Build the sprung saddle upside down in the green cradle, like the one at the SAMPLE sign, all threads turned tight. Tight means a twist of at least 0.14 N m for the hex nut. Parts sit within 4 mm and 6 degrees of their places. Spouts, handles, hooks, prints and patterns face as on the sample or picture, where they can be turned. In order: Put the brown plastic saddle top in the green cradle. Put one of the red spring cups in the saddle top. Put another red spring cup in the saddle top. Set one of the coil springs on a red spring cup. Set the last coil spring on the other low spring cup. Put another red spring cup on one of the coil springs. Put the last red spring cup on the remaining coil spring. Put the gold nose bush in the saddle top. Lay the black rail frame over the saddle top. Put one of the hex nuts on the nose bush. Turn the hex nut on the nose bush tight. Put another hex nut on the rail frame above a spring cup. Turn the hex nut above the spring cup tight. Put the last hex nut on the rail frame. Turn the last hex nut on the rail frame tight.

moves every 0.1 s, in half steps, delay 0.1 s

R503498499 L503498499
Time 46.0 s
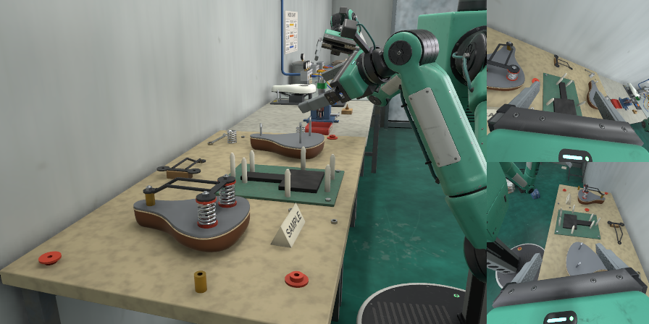C518 R575531603472559424405474515110e640568682 L536534471436539566552458575110e607593405

B499503498
B496512494
B492524487
B488536481
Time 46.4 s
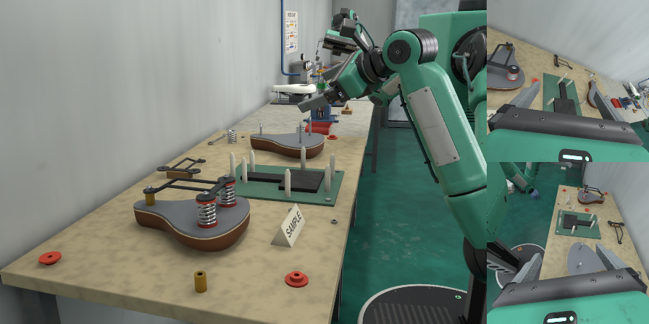C518 R577531601471559424405474517110e643568677 L536534469437539567553459574110e606593401

B484546476
B482554472
B481559469
R500500500 B480561467
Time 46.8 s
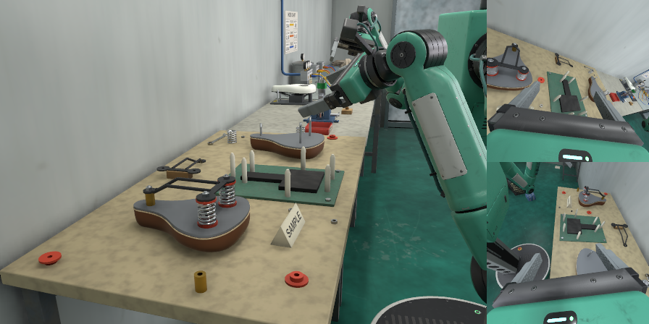C518 R587531583465559427406474524110e659568655 L535534455442539572559458569110e599593383

L500500500 B480562467
B481559469
B483553472
B485546476
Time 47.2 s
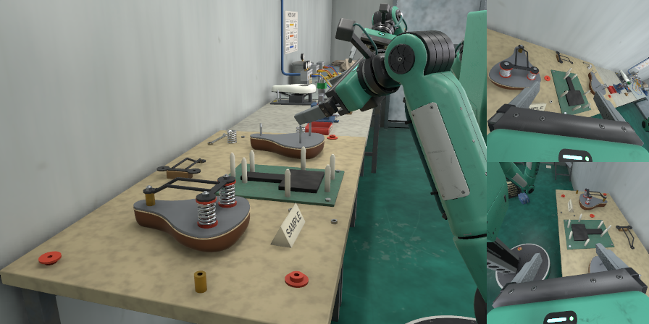C518 R596531563458559431409474533110e675568628 L533534440449539577565458564110e590593363

B488536481
B491525486
B496513493
hold
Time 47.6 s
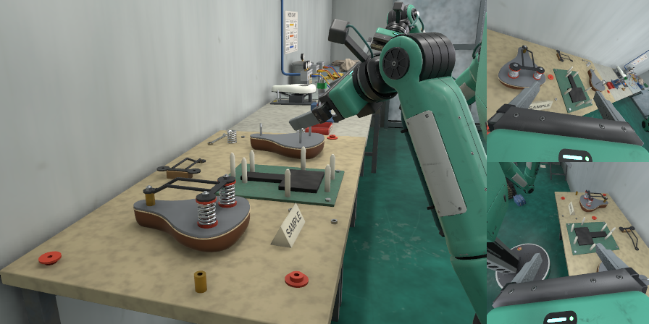C518 R599531553456559433411474536110e680568616 L531534434453539579568458561110e585593355

hold
hold
hold
hold
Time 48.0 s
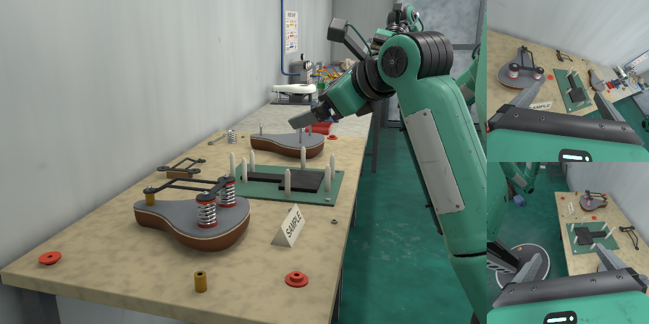C518 R599531554456559433411474536110e680568615 L531534435453539579568458561110e585593354

hold
hold
hold
hold
R499500497501502498500
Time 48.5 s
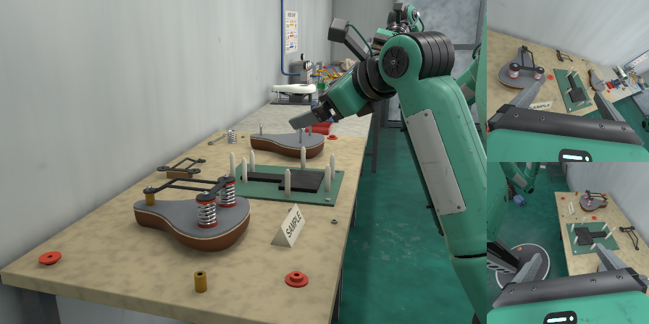C518 R599531554456559433410474536110e680568615 L531534434453539579568458561110e585593354

R490500497499504497500
R484502497497506495500e486496504
R476504496496510492500e480496504
R468506496497512491500e477490507
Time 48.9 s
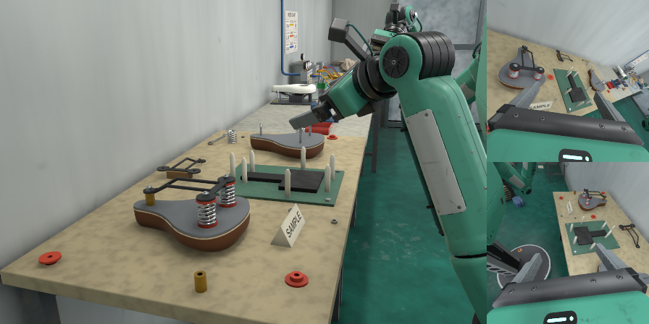C518 R596531553455560434411477540110e679567616 L531534434453539579568458561110e585593354

R462508494496514488500e474486508
R458512495496518486500e470484509
R452514493497520484500e467478512
R447516493495522482500e464474513
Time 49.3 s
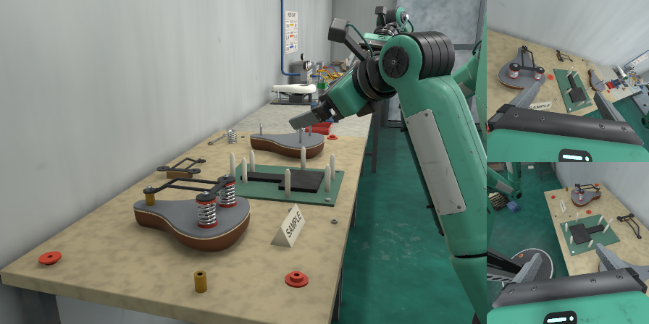C518 R586534552453563438415489552110e672563618 L531534434453539579568458561110e585593354

R445518495497526482500e464470513
R442522496497530482500e465470512
R442524496499530483500e465468512
R439528499499532485500e467462512
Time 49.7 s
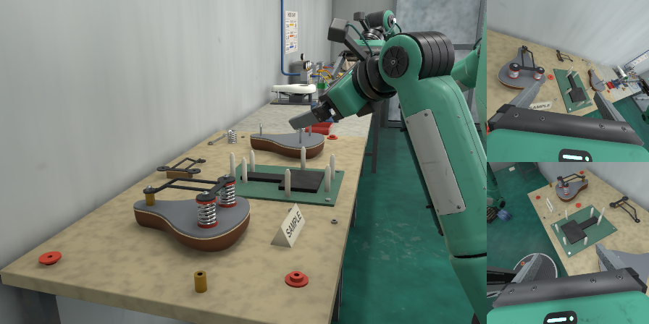C518 R575539551451568445425500566110e666558620 L531534434453539579568458561110e585593354

R438530503501534485500e467460512
R443532507501534485500e467458510
R444534511502536488500e470454509
R448534517503536490500e472452508
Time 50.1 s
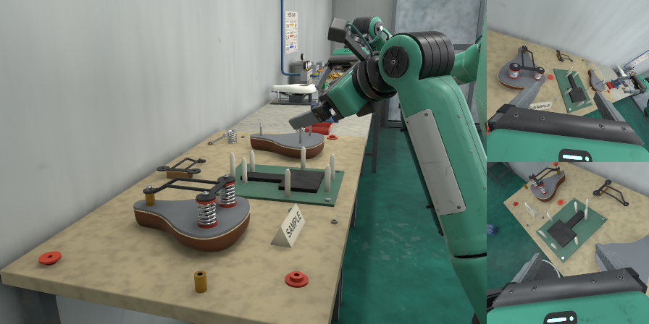C518 R560547553447574459447508584110e657547623 L531534434453539579568458561110e585593354

R451534522505538491500e474452508
R455534527504536493500e480450508
R458532531505534497500e485448508
R463530536507534498500e484452505
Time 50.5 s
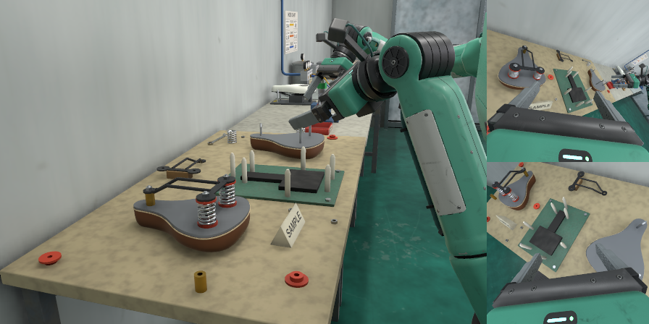C518 R550554558442578476471507595110e653537625 L531534434453539579568458561110e585593354

R470526539506532500500e487456502
R474524542506530502500e494456504
R477522543506528502500e493462502
R482518542506526502500e495466503
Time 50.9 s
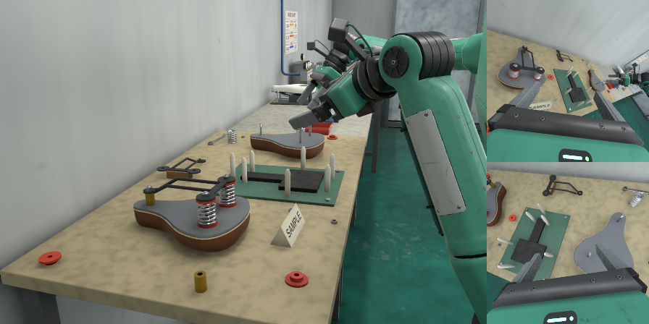C518 R544560567439579493493503600110e651528625 L531534434453539579568458561110e585593354

R485514539503522503500e497468501
R490512537503518503500e501474503
R493506529503514503500e497474501
R496506526503512503500e500484500
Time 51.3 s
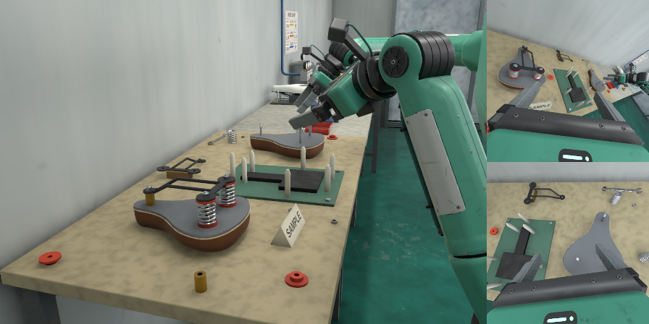C518 R541563574437577502506502600110e651523626 L531534434453539579568458561110e585593354

R498502520503510503500e500488500
R500502513e500492500
Re496494499
hold
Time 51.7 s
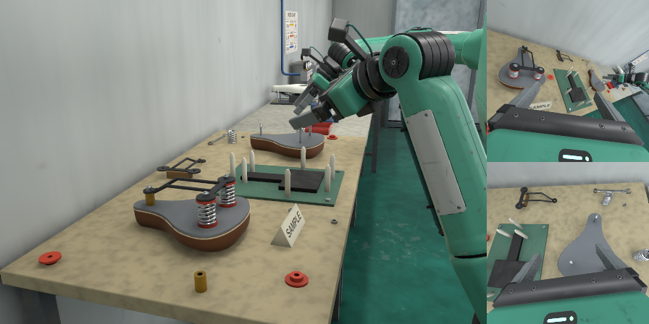C518 R540564578436576507511500599110e651519626 L531534434453539579568458561110e585593354

hold
R503500499
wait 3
R503496499
hold
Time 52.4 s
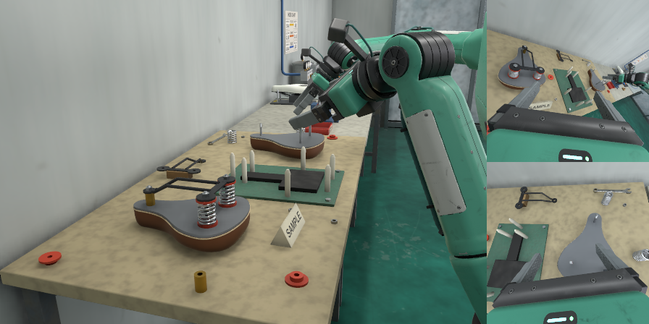C518 R540564578436577507511500599110e651519626 L531534434453539579568458561110e585593354

hold
R504500499500502500460
R504506499500502500460
R504516499500500500460
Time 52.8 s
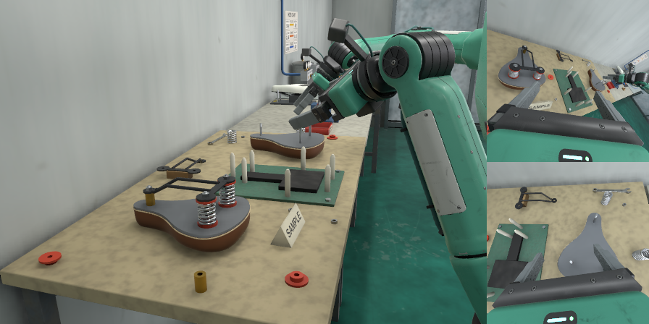C518 R540564578436577508512500599091e651519626 L531534434453539579568458561110e585593354

R504530501499500502460
R504540501499500502470
R506548500
R504548499498500499500
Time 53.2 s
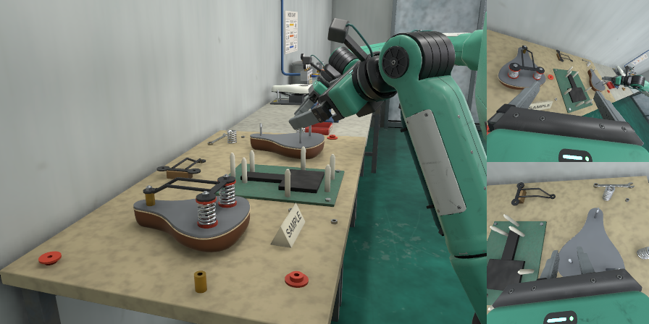C518 R541571578436576507512501599036e652522626 L531534434453539579568458561110e585593354

R504548501
R502548501e494516498
R503544499e490510497
R501536498
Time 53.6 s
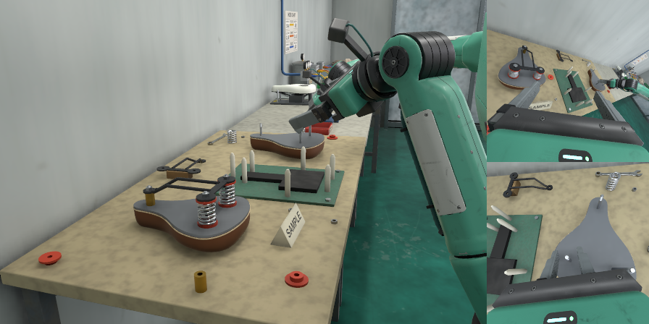C518 R541583578436577507512501599036e652527626 L531534434453539579568458561110e585593354

R503524499
R503512499
hold
hold
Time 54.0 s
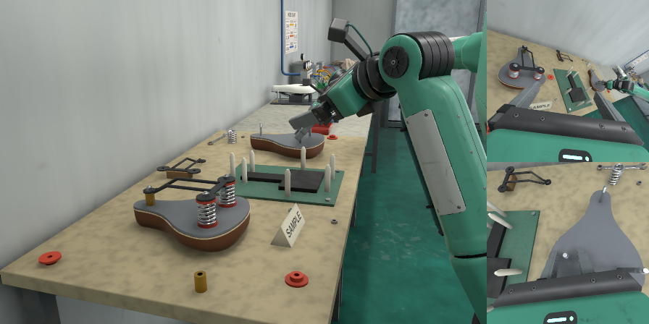C518 R541587578436577507512501599036e651528625 L531534434453539579568458561110e585593354

hold
R502498501500502500464
hold
hold
R501498498
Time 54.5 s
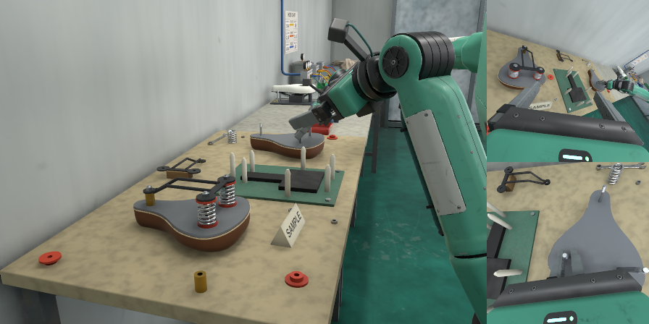C518 R541587578436577507513501599007e651528625 L531534434453539579568458561110e585593354

hold
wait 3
R503488499
R501478496
R500460487501498503500
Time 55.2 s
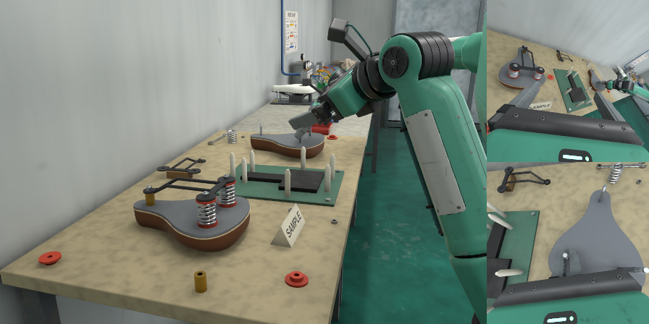C518 R541585578437577506513502599008e651528625 L531534434453539579568458561110e585593354

R499448477
R498442461504498501500
R496444448504496501500
R494448441e457482490
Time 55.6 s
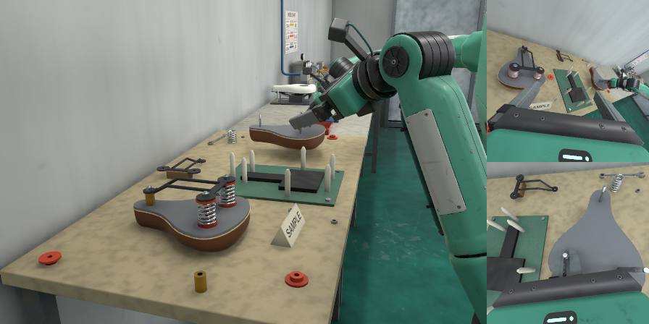C518 R541576572436577506512502599008e649526625 L531534434453539579568458561110e585593354

R497452440502496501500e455476489
R497452440
R495454439501496503500
R493458439501496503500
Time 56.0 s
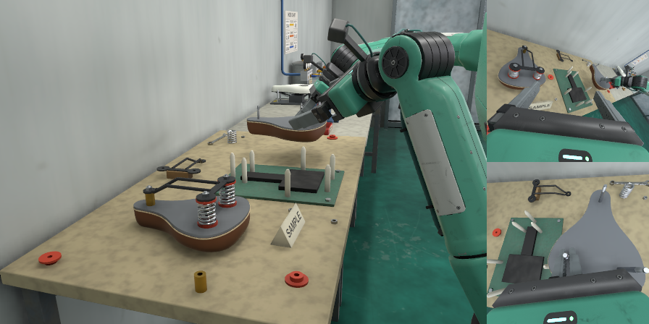C518 R539566558436577505509501600008e637520622 L531534434453539579568458561110e585593354

R495466437
R495476433502496501500e444484477
R494486429e442488477
R494492429502496501500e440496472
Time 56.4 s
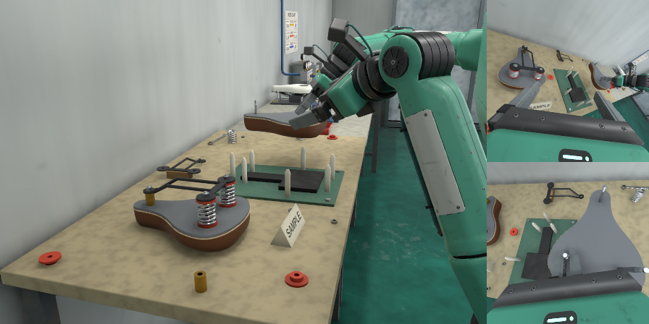C518 R537561544436577503507501600008e626518617 L531534434453539579568458561110e585593354

R495494427501496503500e436498464
R495498425501494503500e440500466
R493496424e437496460
R495498427502496501500e440496459
